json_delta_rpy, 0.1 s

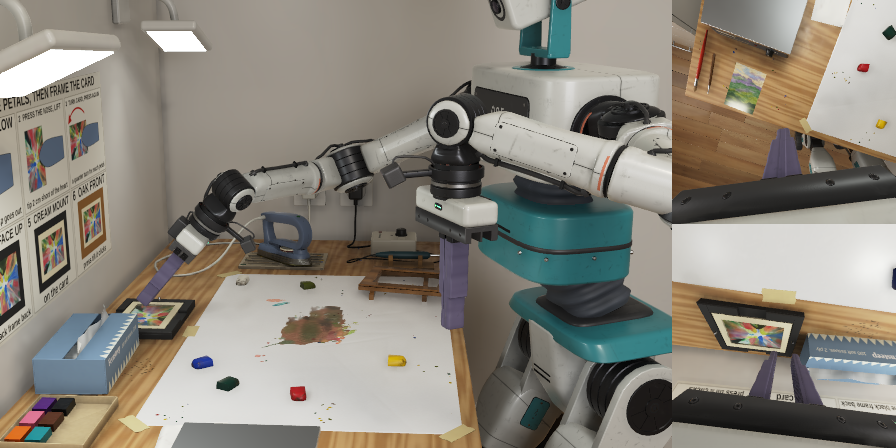R 712 -278 79, 61 -19 -77, 34 94 3, 26. L 360 330 208, 0 0 -100, 12 -99 0, 0. Base. Camera 803 1374 617, -26 -94 -24, -96 27 -1

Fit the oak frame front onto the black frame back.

{"right": {"position": {"x": -8.6, "y": -3.2, "z": 0.2}, "rotation": {"roll": 0.6, "pitch": 0.2, "yaw": 0.0}}}
